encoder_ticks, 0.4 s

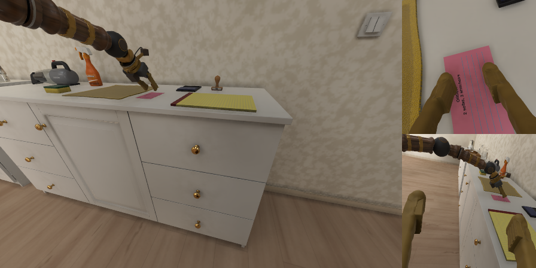R joints 145 65 31 115 24 -47 75, 417 -165 258, 10 99 -7, 99 -11 -5, 100. L joints 96 35 62 42 109 32 4, 757 408 42, 70 -2 -72, -2 -100 1, 35. Torso joints 332. Camera 176 22 143, 85 21 -48, 24 -97 0
3693,2786,2397,3360,2323,1508,2901,100,3138,2446,2754,2526,3293,2415,2093,35,332

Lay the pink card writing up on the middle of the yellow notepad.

3693,2786,2397,3360,2323,1509,2901,100,3110,2442,2759,2514,3296,2394,2085,35,332
